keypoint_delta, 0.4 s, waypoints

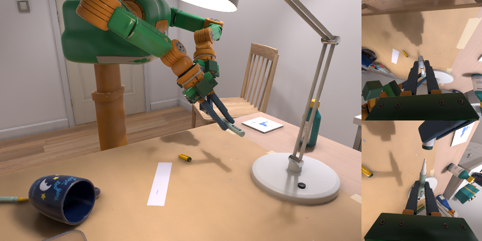R 120 286 690, 62 78 -11, 76 -54 37, 14. L 75 277 794, 1 82 -58, 84 30 44, 16. Camera 381, 0 37 93, 100 0 0

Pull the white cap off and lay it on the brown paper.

R488504460479508488460531480 L462533487504491489528507508
